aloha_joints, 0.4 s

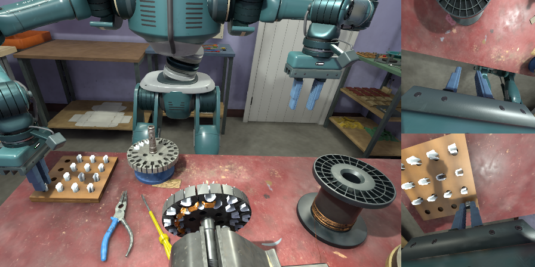R joints 68 52 -89 95 -105 75 -46, 459 -274 40, 0 0 -100, 100 1 0, 11. L joints 75 83 -73 128 -90 94 -136, 332 340 206, -1 1 -100, 0 -100 -1, 33. Torso joints 391. Base. Camera 844 77 432, -85 3 -53, 0 100 4
[1.316, 1.448, -1.269, 2.230, -1.565, 1.641, -2.366, 0.30, 1.190, 0.916, -1.553, 1.660, -1.831, 1.311, -0.802, 0.10, 0.391, 0.000, 0.000, 0.000]

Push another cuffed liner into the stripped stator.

[1.315, 1.450, -1.269, 2.231, -1.565, 1.640, -2.366, 0.30, 1.217, 0.927, -1.536, 1.702, -1.816, 1.354, -0.750, 0.06, 0.391, 0.000, 0.000, 0.000]
